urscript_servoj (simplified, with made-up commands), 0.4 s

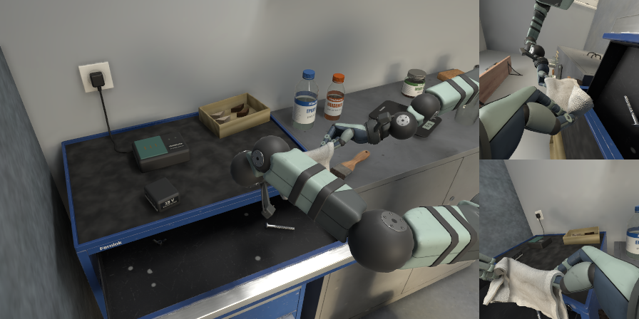R joints 106 -1 79 93 22 31 15, 479 269 232, -4 90 -43, 100 5 2, 0, tips 12 31 105, 14 42 105, 5 38 53, -8 36 47. L joints 166 75 21 79 60 -63 -169, 453 434 223, 51 -20 -84, 3 98 -22, 0, tips 21 -29 104, 14 -42 105, 6 -37 53, -9 -36 47. Torso joints 700. Camera -87 864 806, 68 -41 -61, -51 -86 0
right: servoj([1.8581, -0.0122, 1.3748, 1.6273, 0.3866, 0.5365, 0.2704])
right: rq_move(255)
right: set_thumb([0.012, 0.031, 0.105])
right: set_index([0.014, 0.042, 0.105])
right: set_middle([0.005, 0.038, 0.053])
right: set_ring([-0.008, 0.036, 0.047])
left: servoj([2.8890, 1.3068, 0.3688, 1.3749, 1.0403, -1.1072, -2.9566])
left: rq_move(255)
left: set_thumb([0.021, -0.029, 0.104])
left: set_index([0.014, -0.042, 0.105])
left: set_middle([0.006, -0.037, 0.053])
left: set_ring([-0.009, -0.036, 0.047])
set_torso([0.700])

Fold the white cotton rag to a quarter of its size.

right: servoj([1.8337, -0.0741, 1.3149, 1.4867, 0.3877, 0.5274, 0.2352])
right: rq_move(254)
right: set_thumb([0.017, 0.063, 0.088])
right: set_index([0.021, 0.010, 0.084])
right: set_ring([-0.008, 0.035, 0.048])
left: servoj([2.6733, 1.2586, 0.4422, 1.3097, 0.8295, -1.1392, -2.8638])
left: set_thumb([0.017, -0.058, 0.090])
left: set_index([0.020, -0.012, 0.085])
